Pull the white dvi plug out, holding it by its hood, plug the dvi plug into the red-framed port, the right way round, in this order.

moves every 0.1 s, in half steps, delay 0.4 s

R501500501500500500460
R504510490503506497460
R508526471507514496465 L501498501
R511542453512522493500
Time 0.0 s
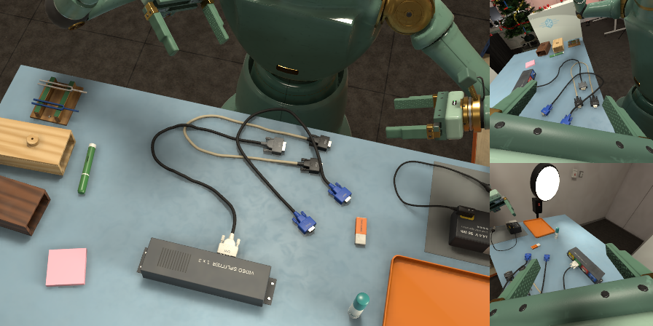C561 R489717424546535419430459442110e416750479 L580752411409538518534543584110e655785442

R514554444517528491500
R515560443518530490500
R517562444517530491500
R517564444517532491500
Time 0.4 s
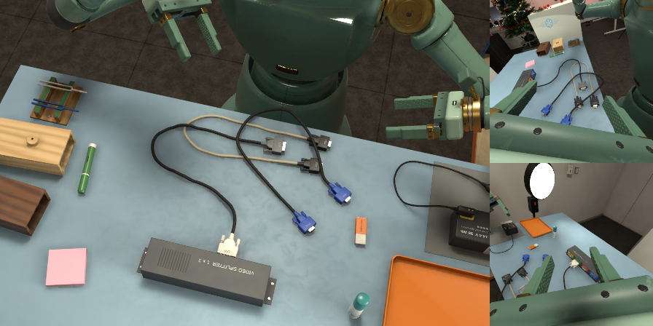C561 R491722419540538417424464447060e418751476 L580752411409538518534542584110e655785442

R517566444517532491500e526482469
R517568447518530490500e523472475
R514570450517530491500e523470475
R514572450517530491500e529470472 L499500501
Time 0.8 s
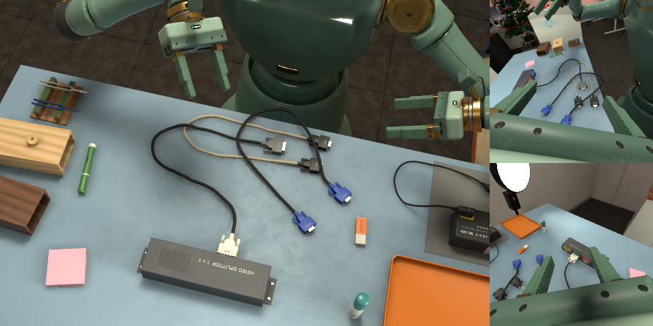C561 R494735406525546415411475461060e423751468 L580752411409538518534542584110e655785442

R515574451518532490500e533466471
R517576453518532490500e537464469
R516578454517530491500e540468469
R516580454517530491500e547470467
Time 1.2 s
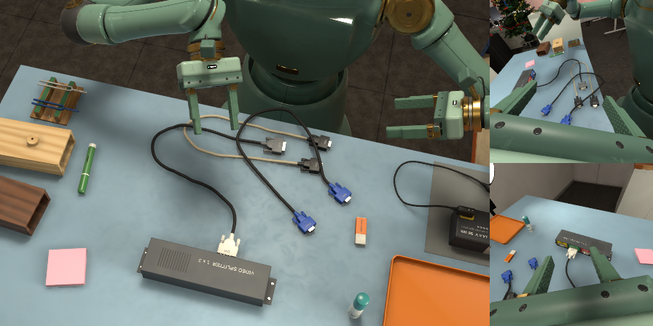C561 R497750395510556418403485478060e428745463 L580752411409538518534542584110e655785442

R516580457518530490500e554474466
R516580463518530490500e557482466
R514578464517528491500e556490467
R513568468512524493500e550494473
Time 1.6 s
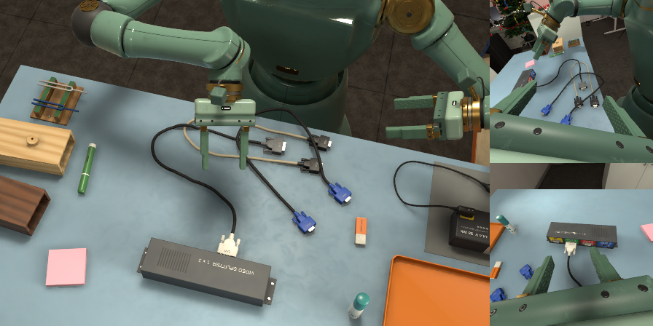C561 R500766385497565424400494499060e437739456 L580752411409538518534542584110e655785442

R511554477511520494500e542502479
R507532487507512496500
R504514496
hold
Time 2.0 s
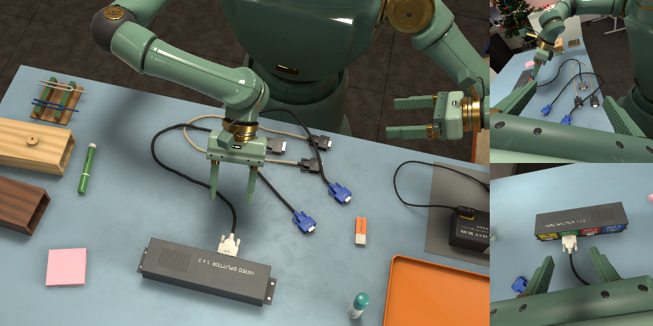C561 R503783377487574434402499518060e448736450 L580752411409538518534542584110e655785442

hold
hold
hold
hold
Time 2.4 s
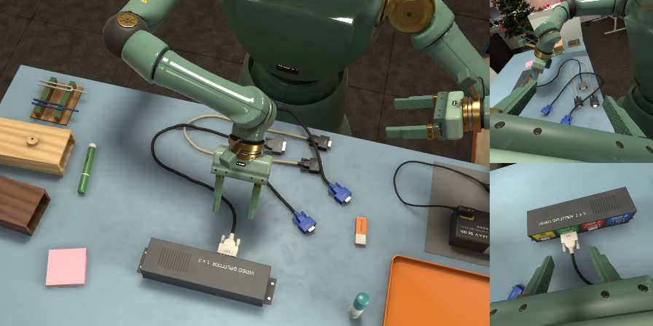C561 R504787376485576437403500524060e452737448 L580752411409538518534542584110e655785442

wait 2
R497512483507502498500
R493530466514502497500
R493544455520500494500
R493546455520500494500
R492546459518500495500
R495546465514500497500
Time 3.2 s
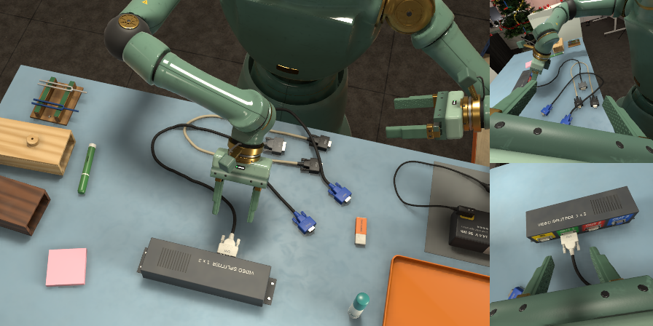C561 R504790372485580441403500524060e454740447 L580752411409538518534542584110e655785442

R495540473508500497500
R495530482
R497514492
R500504497
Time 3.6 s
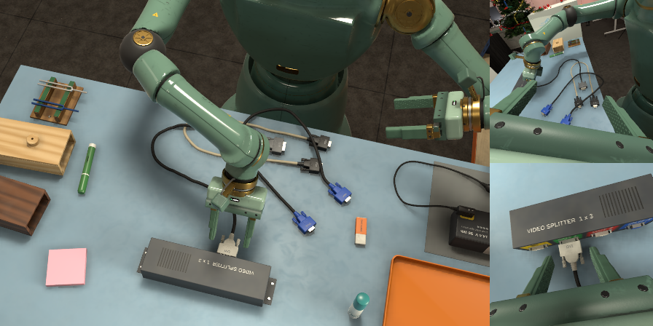C561 R502800363488587453403500525060e461746444 L580752411409538518534542584110e655785442

hold
hold
R499498501500500500485
hold
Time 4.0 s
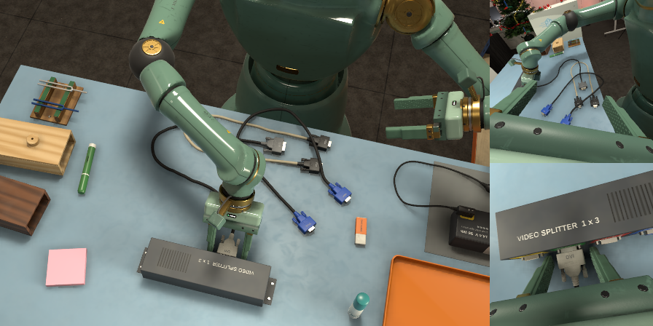C561 R502804361489588454403500525060e463749443 L580752411409538518534542584110e655785442

hold
R501498501
R501498501499500501460
R501498501499500501460
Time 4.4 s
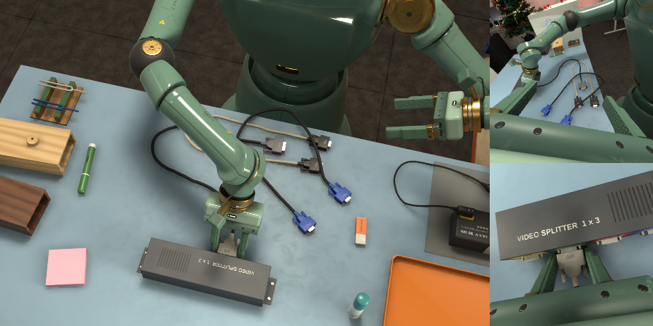C561 R501804361489588454403500525045e463749443 L580752411409538518534542584110e655785442

R501498501500500500490
R502498504500500500490
R502498510500500500490
R503498514
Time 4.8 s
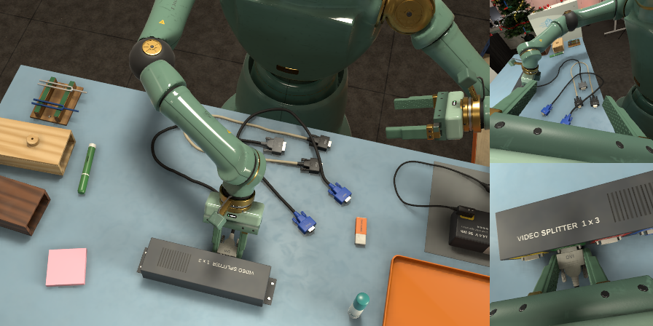C561 R501804361488588453403500525039e463749443 L580752411409538518534542584110e655785442

R505498518
R506498522
R505498527
R497498527
R482498525
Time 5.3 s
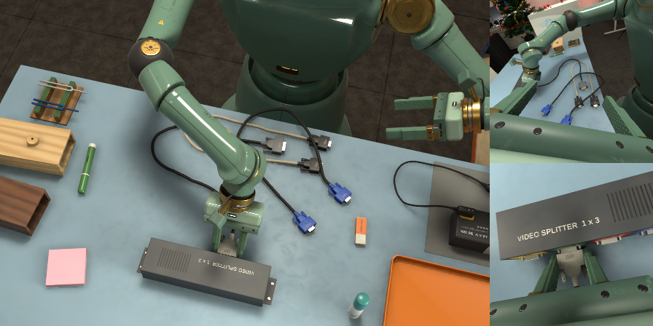C561 R501804361488587452403500525039e462749443 L580752410409538518534542584110e655785442

R465498525
R451498523
R448500514 L500498503
R452500504
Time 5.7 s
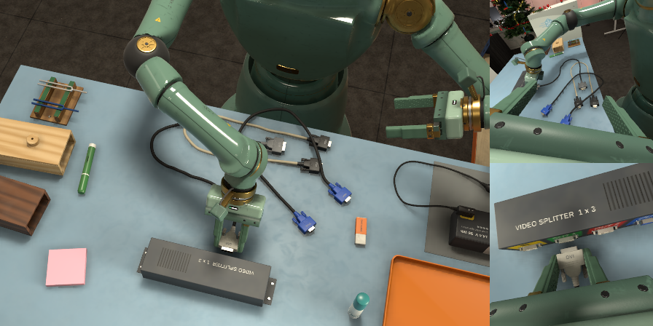C561 R502804366488588453403500525039e458748445 L580752411409538518534542584110e655785442

R466498495
R478498491
R490498490
R494498492
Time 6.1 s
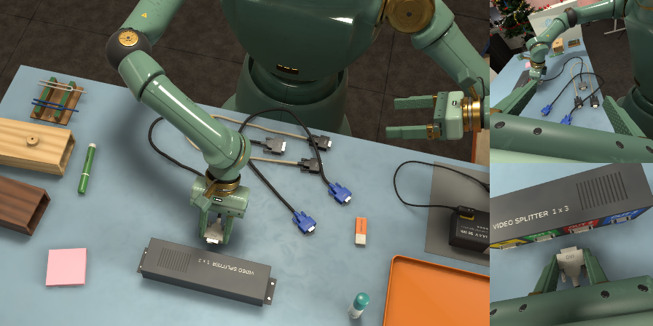C561 R492804369488588453403500525039e449748448 L580752411409538518534542584110e655785442

hold
hold
R501498501
hold
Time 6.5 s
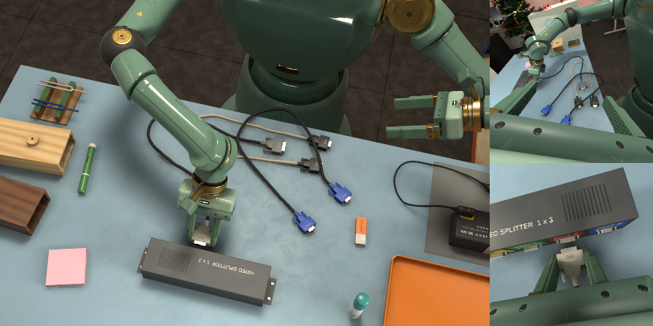C561 R488804367488588454403500525039e449748448 L580752411409538518534542584110e655785442

hold
R500498497
R498498496
R498498493
R498498493
R500498494
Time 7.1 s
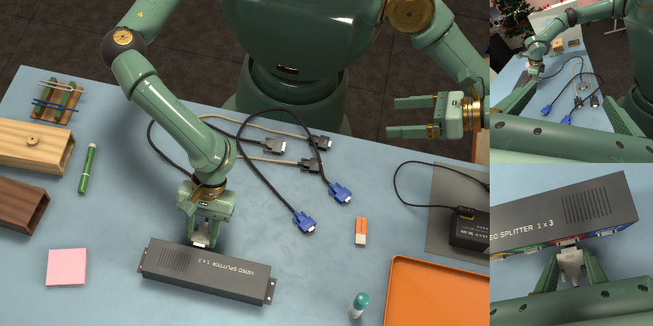C561 R488804367488588454403500525039e449748448 L580752411409538518534542584110e655785442

R498498493
R497498489
R497498486
R495498485
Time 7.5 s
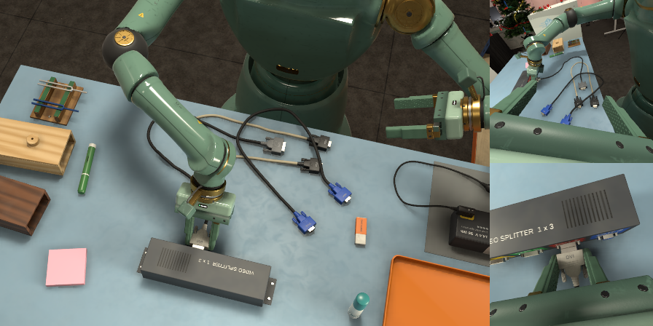C561 R487804366488588454403500525039e450749448 L580752411409538518534542584110e655785442

R497498483
R495500482
R495500482
hold
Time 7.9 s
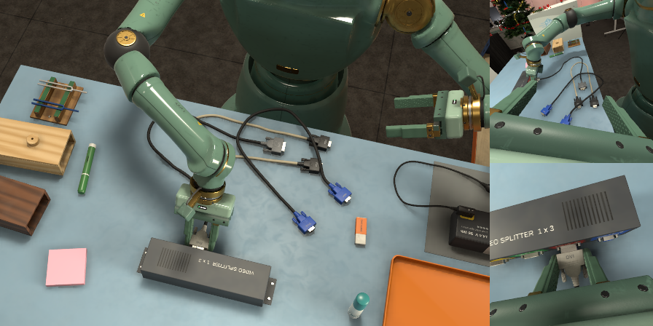C561 R487804365488588455403500525039e451749447 L580751411409538518534543584110e655785442

hold
R497498492
R500498497
R501498501
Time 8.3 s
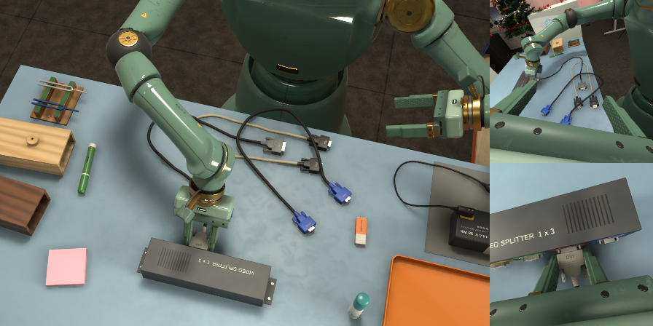C561 R487804364488589455403500525039e451749447 L580751412409538518534543584110e655785442

R502498504
hold
L501498501
hold
hold
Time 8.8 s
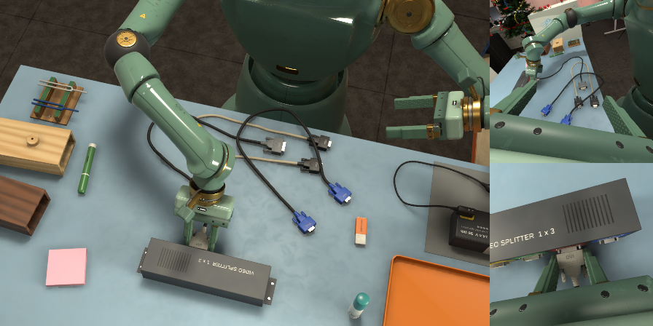C561 R487804364488588454403500525039e450749447 L580752411409538518534542584110e655785442

R502498504500498500525
hold
R502498504
hold
R500496503
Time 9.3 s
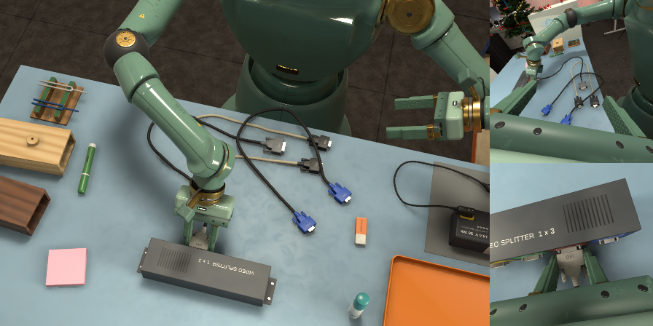C561 R487804364488588453403500525039e450749448 L580752411409538518534542584110e655785442

R503480511
R505462521
R507442528
R507428534
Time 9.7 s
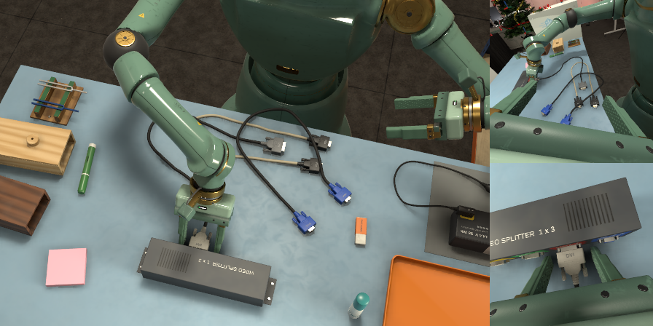C561 R487804365488588453403500524064e450749448 L580752411409538518534542584110e655785442

R508420535 L500500503
R508422532
R506432525
R505446518
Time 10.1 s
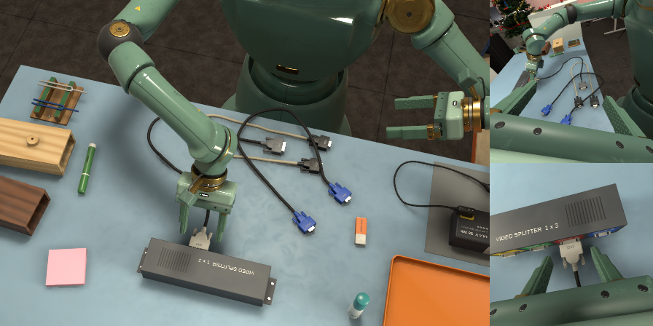C561 R488793370488587453403500524064e447742450 L580752411409538518534542584110e655785442

R503470511
R502488504
hold
hold
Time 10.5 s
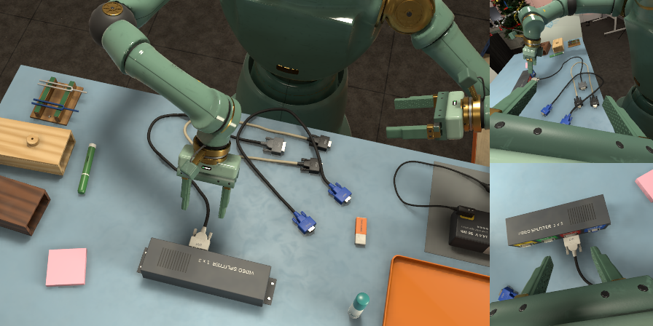C561 R490780375489587453403500524064e445735452 L580752411409538518534542584110e655785442

hold
hold
hold
hold
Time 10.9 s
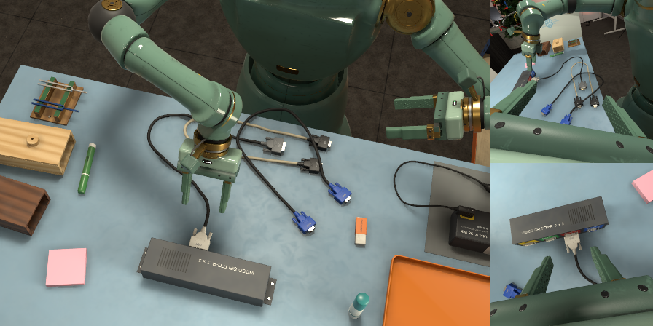C561 R490778376488588453403500524064e445732452 L580752411409538518534542584110e655785442

hold
hold
hold
hold
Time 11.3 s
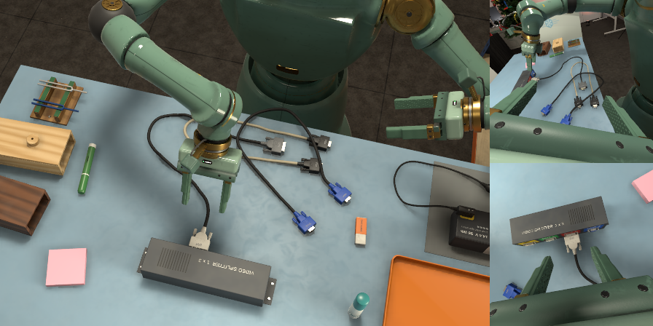C561 R490778376488588453403500524064e445732452 L580752411409538518534542584110e655785442

hold
hold
hold
hold
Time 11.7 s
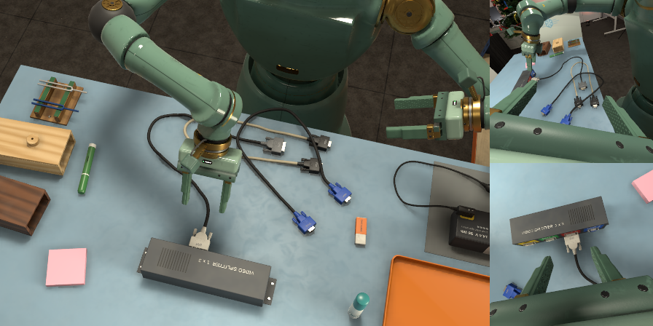C561 R490778376488588453403500524064e445732452 L580752411409538518534542584110e655785442

done
